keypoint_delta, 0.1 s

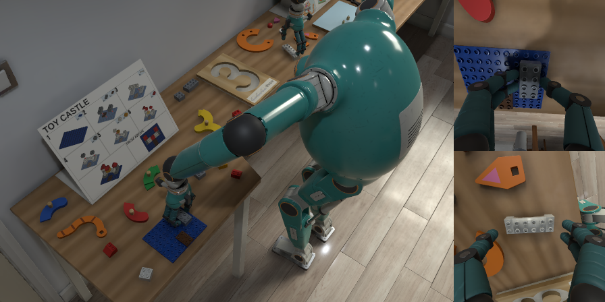R 290 1145 1555, 1 100 0, 51 -1 -86, 105, tips 0 -61 146, 12 61 147, -12 61 147. L -136 1166 706, -1 100 -1, 61 2 79, 34, tips 0 26 145, 12 -25 147, -12 -25 146. Base. Camera 1195, 0 77 64, 100 -1 0

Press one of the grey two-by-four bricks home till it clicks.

R500500500503500496498500504t500500500i500500500m500501500 L500488500503500504497500496t500500500i500500500m500500500 B500500500
